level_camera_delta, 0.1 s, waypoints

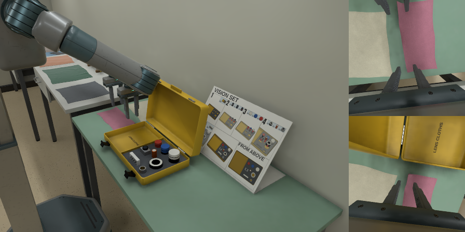R -224 693 1315, 0 100 -1, -82 0 -57, 43. L -332 693 1467, 0 100 0, -82 0 -57, 43. Base. Camera 743, 0 47 88, 100 -1 0

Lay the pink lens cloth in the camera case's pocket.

R497500501500494500500 L505500503499499500500 B500500500
